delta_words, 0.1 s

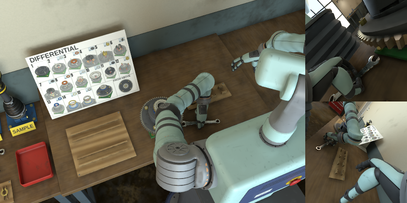R 383 1027 787, -1 100 0, -99 -1 15, 81, tips 13 -8 104, 18 86 105, 4 86 105. L 185 1183 605, -5 100 -3, -8 3 100, 3, tips 15 -27 89, 16 -49 91, 6 -36 57. Base. Camera 1180, -1 85 52, 100 1 0

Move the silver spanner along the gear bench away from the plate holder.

R right 0 tipaway 0 close 1t500500501i500500500m500500500 L up 2 away 1 close 3t500497499i500503499m500500499 B500500500
